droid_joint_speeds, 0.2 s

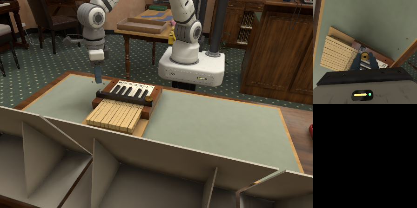R joints 28 30 96 0 54 -152, 548 -263 136, 0 0 -100, -83 -56 0, 25. Torso joints 513. Base. Camera 1230 125 529, -81 -19 -55, -25 97 4

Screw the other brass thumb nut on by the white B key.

[-0.04, 0.13, 0.01, 0.00, -0.14, -0.12, 1.00, 0.000, 0.000, 0.000, 0.00]
